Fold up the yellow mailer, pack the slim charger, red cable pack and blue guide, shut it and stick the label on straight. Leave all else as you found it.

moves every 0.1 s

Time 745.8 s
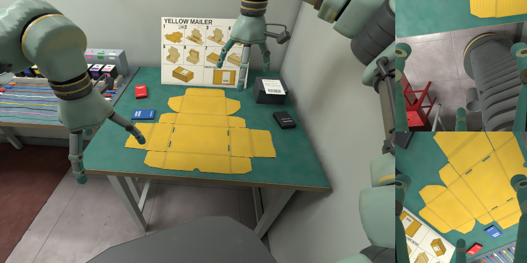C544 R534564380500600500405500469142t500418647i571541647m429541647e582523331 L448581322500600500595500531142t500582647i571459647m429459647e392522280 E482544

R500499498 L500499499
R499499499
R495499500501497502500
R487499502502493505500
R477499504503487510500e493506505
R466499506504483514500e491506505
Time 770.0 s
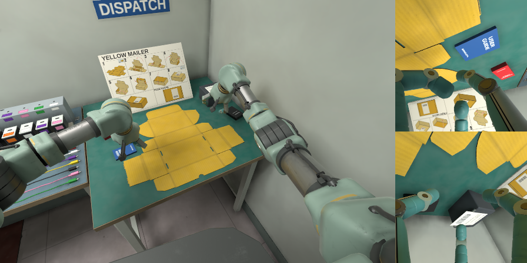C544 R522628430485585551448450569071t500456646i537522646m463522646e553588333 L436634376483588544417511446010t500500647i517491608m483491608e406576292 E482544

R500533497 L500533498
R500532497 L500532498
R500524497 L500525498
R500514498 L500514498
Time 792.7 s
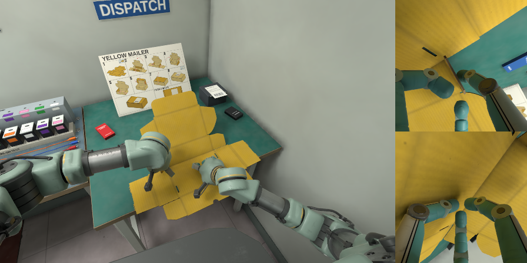C544 R506651360467565569472424558011t500488645i512507647m488507647e587628289 L466641357487586548406504466010t500501647i517491608m483491608e412581295 E482544

L523492506
L523495511
L522498516t500497498
L520501519
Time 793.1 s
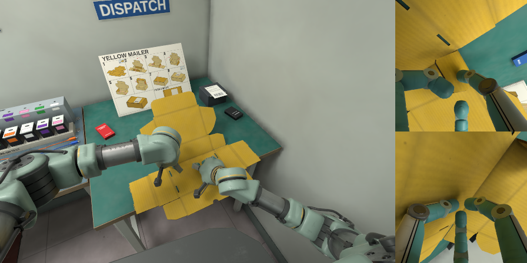C544 R506651360467564569472423558011t500488645i512507647m488507647e587628289 L473640360486587548406504466010t500500647i517491608m483491608e419580299 E482544

L518504521
L513505518
L508505513
hold
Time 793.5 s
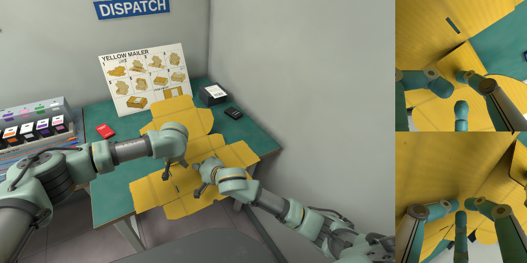C544 R506651360466564569472423558011t500488645i512507647m488507647e587628289 L477641366486587548406504466010t500499646i517491608m483491608e426581301 E482544

Lt500499500
Rt500472507 L500500501500500500500
hold
hold
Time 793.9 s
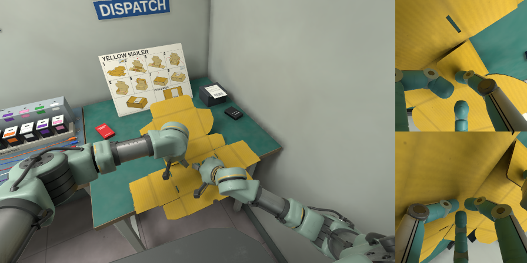C544 R506651360467564569472423558011t500488645i512507647m488507647e587628289 L477642366486587548406504466011t500499646i517491608m483491608e427581301 E482544

Lt500501500
hold
Lt500501501
L500499499
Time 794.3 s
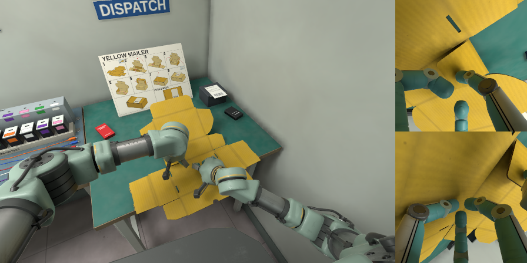C544 R506651360467565569472424558011t500488645i512507647m488507647e587628289 L477642366486587548406504466010t500499646i517491608m483491608e427581301 E482544

R501505498 L491490487500496497500
R500496498 L476476468499489493500
R501491498497496497500 L466467453498482490500
R501490498495489494500t500473507 L465465446498478488500
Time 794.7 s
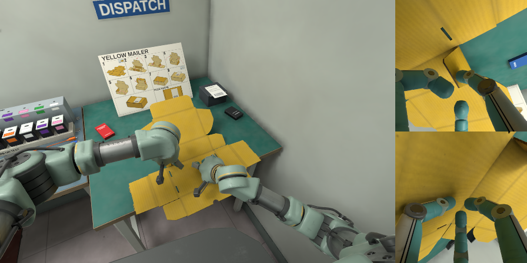C544 R506649359466566567470425559016t500480648i512507647m488507647e587627289 L471635357487588546411510455010t500500647i517491608m483491608e419579298 E482544

R502493499492478490500t500478505 L477473447498474486500
R503497502488467486500t500484504 L493484451499470485500
R504500507486459482500t500489503 L514496451500465483500
R506500511484455480500t500493502 L534506446500461482500
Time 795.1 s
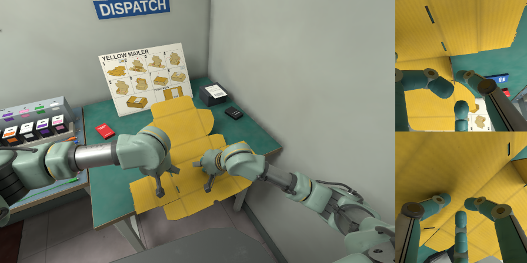C544 R506648360457578546441437551020t500475650i512507647m488507647e593616301 L470631341488590542433523430010t500500647i517491608m483491608e410574296 E482544

R506501513484453480500t500495502 L549513439501458481500
R506500515483452480500t500497501e480456551 L559518435501457481500
R504499514483452480500t500499501e466463548 L559522437501457481500
R502499513483452480500t500501500e452468546 L555525444501458482500
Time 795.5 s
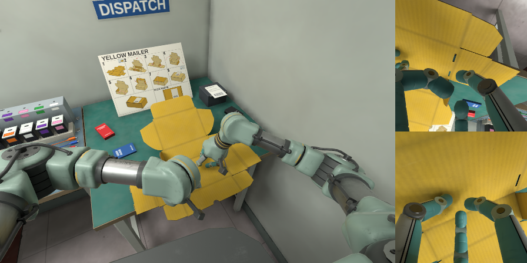C544 R507649363461591514413458527018t500477650i512507647m488507647e589602317 L485636324489592538470533411010t500500647i517491608m483491608e422575301 E482544

R500498510483452480500t500502500 L550534455502462483500
R498498508484452481500t500503499 L547545467502467486500
R498499505487461485500t500504498 L542549481502473489500
R498503502492475490500t500506498 L535544492502477491500
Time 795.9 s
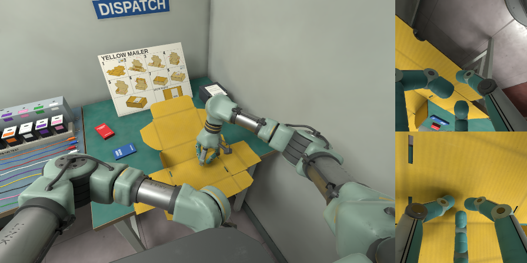C544 R508649365483597480404480481015t500481649i512507647m488507647e572593329 L502650312489593536514537408010t500500647i517491608m483491608e438584301 E482544

R500508500t500505498 L523532505502484493500
R500514499499496498500 L509519517
R500514499t500502499 L499508522
L494499519
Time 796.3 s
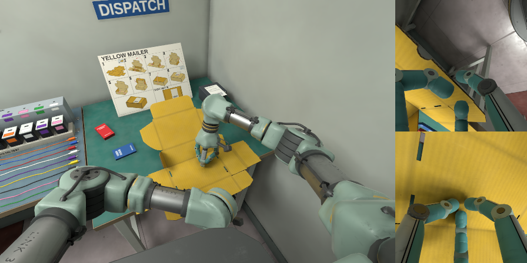C544 R508652366487597478405482475010t500488645i512507647m488507646e566592331 L505657317490593536525537411010t500500647i517491608m483491608e442591299 E482544

L494489513500499499500
Rt500497502 L496480507
Rt500495503 L497471506
L496467508t500498498e495479508
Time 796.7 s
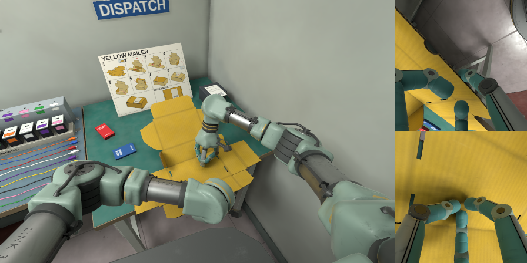C544 R508652367487597478405482475009t500490644i512507647m490507646e566592331 L504651320490593535526537411012t500503649i517491608m483491608e441588301 E482544

Rt500493504 L493467513495503497500
Rm497500502 L489469518486507491500t500495497
Rt500492505 L486472524482509487500t500493496
Rt500491505m496500502 L485477527483508488500
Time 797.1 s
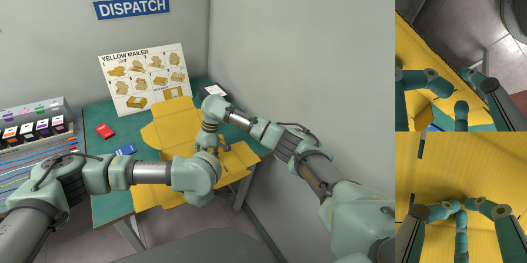C544 R508652367487597478405482475008t500490645i512507647m490507646e566592331 L501643325500597523523523405013t500505649i517491608m483491608e434583301 E482544

Rt500490505 L485483529489506491500t500492496
Rt500489505 L486489529t500491495
Rt500488505m495500502 L485494530t500491495
L485499530t500491495
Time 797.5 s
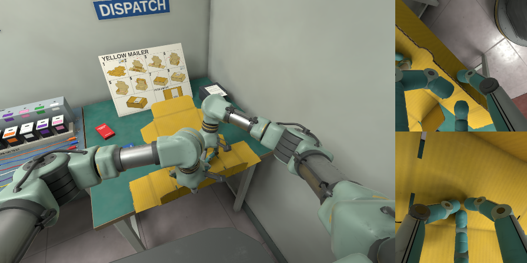C544 R508652367488597478405482475009t500490645i512507647m489507646e566592331 L498640333506598516520515403010t500501647i517491608m483491608e428582301 E482544

Rt500487506 L485504529t500492496
Rt500486506m494501502 L485508528
L488509522e501510497
Rt500485506
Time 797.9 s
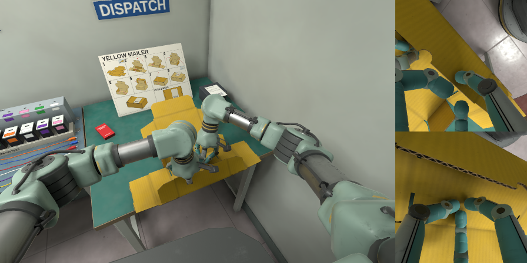C544 R508652367487597478405482475009t500489645i512507647m489506646e566592331 L494641342506599516520514403011t500498646i517491608m483491608e428583300 E482544

L497502502
Rt500484506m494502503 L502496490t500496498
L505492478501502501500t500498499
Rt500483507 L506491469502504503500
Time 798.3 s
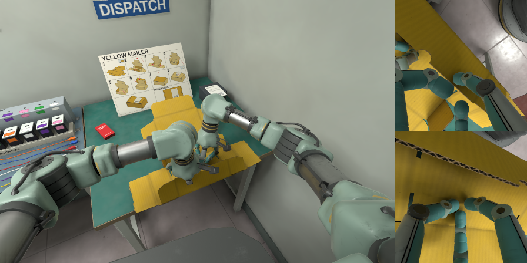C544 R508651367487597478405482475010t500488645i512507647m488506646e566592331 L495640339506598517519515403013t500495644i517491608m483491608e427583300 E482544

L504497462505512507500t500501500
Rt500483507 L501504458509521513500t500501501
Rt500482507m495503503 L493511457511530517500t500502501e501502499
Rt500482506m495503502 L485514459511536520500t500503502e496505497
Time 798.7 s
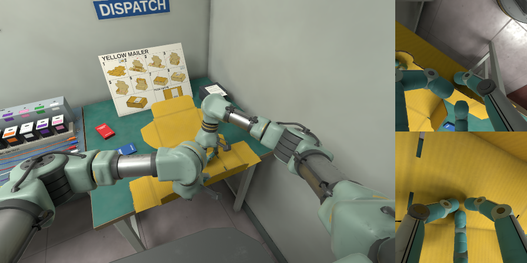C544 R507651367487597478405482475011t500488646i512507647m487506647e566592332 L494641326498597526495525403012t500497645i517491608m483491608e427582300 E482544

L473514462509539520500e485506493
Rm495504502 L462513465507541520500t500502501e474505490
L463510473504533516500e473503490
Rt500483506m496504502 L474506483502521511500t500501500e481502493
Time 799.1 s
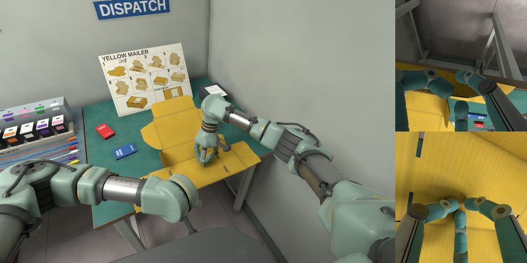C544 R507651367487597478405482475011t500487646i512507647m487506647e566592332 L485645317491593535456528415010t500499646i517491608m483491608e421584298 E482544

hold
hold
hold
Rm497503502 L500499501
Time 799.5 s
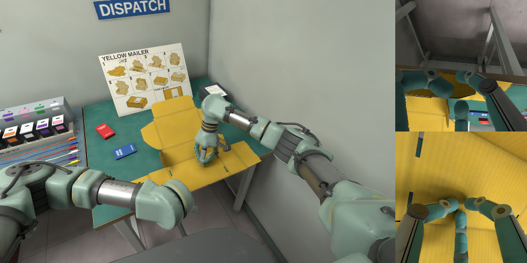C544 R507651367487597478405482475012t500487646i512507647m487507647e566592332 L482646315490593536447526419010t500500646i517491608m483491608e419584297 E482544

L498498505500501500500
Rt500484506 L495496510500502500500
L489493520
Rm498503502 L486490528
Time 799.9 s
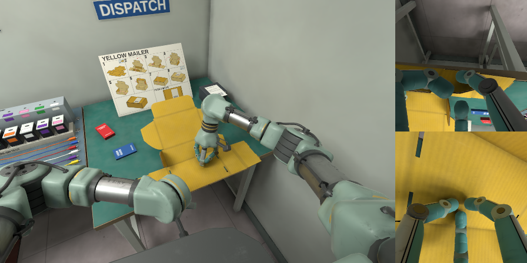C544 R507651367487597478405482475012t500487646i512507647m487507647e566592332 L480645319490593536446526420010t500500646i517491608m483491608e417583297 E482544

L485489533500502501500
L489489533499504501500
L496491530499507502500
Rm498503501 L503492527499509503500t500499500
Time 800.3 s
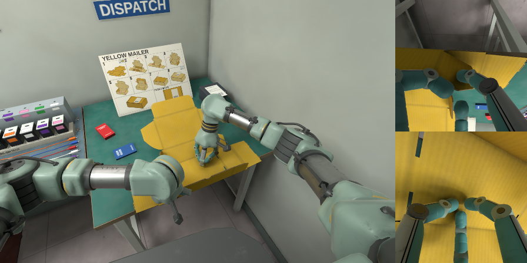C544 R507651367487597478405482475012t500487646i512507647m487507647e566592332 L477642329491593536442524422010t500501647i517491608m483491608e414580297 E482544

Rt500485506 L510494523500510504500
Rm499503501 L515494520500511504500
Rm499502501 L519494516499513505500
L522495512499515506500t500496498
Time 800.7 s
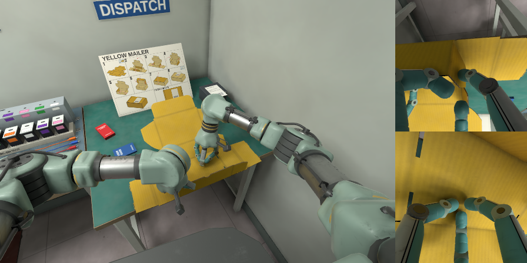C544 R508651367487597478405482475012t500487646i512507647m487508647e566592332 L481640335491593536432520430011t500503648i517491608m483491608e418579299 E482544

L526497508498516506500t500495498
L527498504499516506500t500495497e526502507
L527500499498514506500e525504506
Rt500485506m499501501 L524501496499512505500e522505504
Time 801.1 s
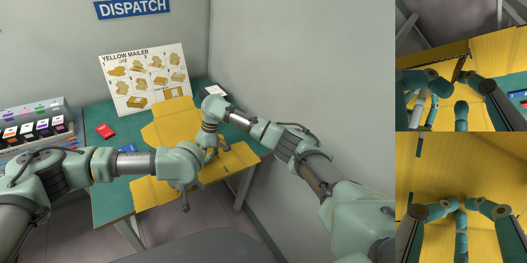C544 R507652367487597478405482475012t500487646i512507647m487508647e566592331 L489640336490593536420514442011t500499646i517491608m483491608e426579301 E482544

Rm500501501 L516502496499508503500e515503503
L506500497
Rm500500501 L488495497500501504500
L470488494500498507500
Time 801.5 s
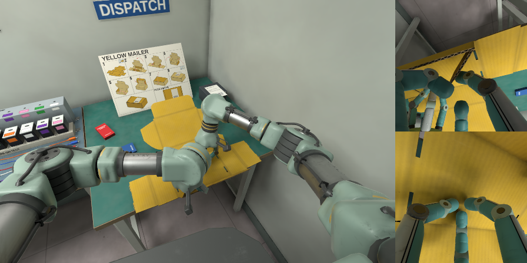C544 R507651367487597478405482475012t500487646i512507647m488508647e566592331 L491640335489593536416511446011t500498645i517491608m483491608e429578302 E482544

L450482488500497510500t500500501
Rm499500500 L438480480499496510500t500501501
L439487469499496509500t500502501e457477491
Rm499499500 L447499458499497506500
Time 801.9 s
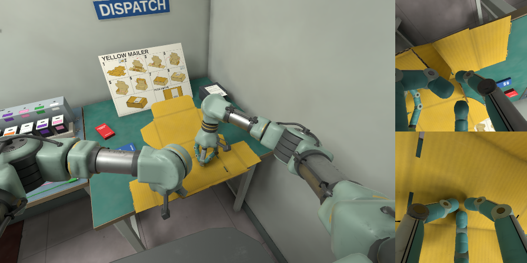C544 R507651367487597478405482475012t500487646i512507647m488508647e566592331 L473635329478591535418502443010t500499646i517491608m483491608e419569301 E482544

L459517447
L467531442
L476540449
Rm499498500 L484543461
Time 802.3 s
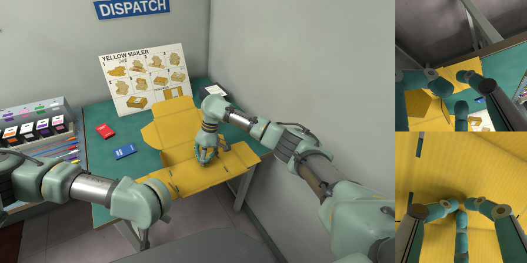C544 R508651367487597478405482475012t500487646i512507647m488508647e566592332 L463644312476591535418501442010t500500647i517491608m483491608e409573296 E482544

L490543478
L494542490
Rt500486506 L495533500e495530485
L494522508e494520488
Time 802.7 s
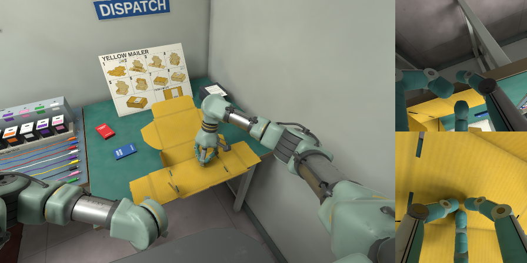C544 R508651367488597478405482475011t500487646i512507647m488507647e566592332 L460657309476591534418500442010t500500647i517491608m483491608e407584292 E482544

Rm500498500 L490510520e490509490
L486503529
L487498528
L491493521
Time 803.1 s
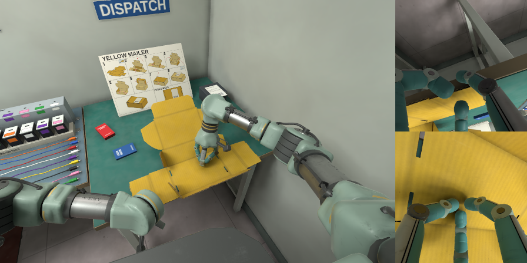C544 R508651367488597478405482475011t500488646i512507647m488506647e566592332 L457658316476591534418500442010t500500647i517491608m483491608e404586289 E482544

L495482512
Rt500485506 L499470506
Rm499500500 L504455505
L511445507
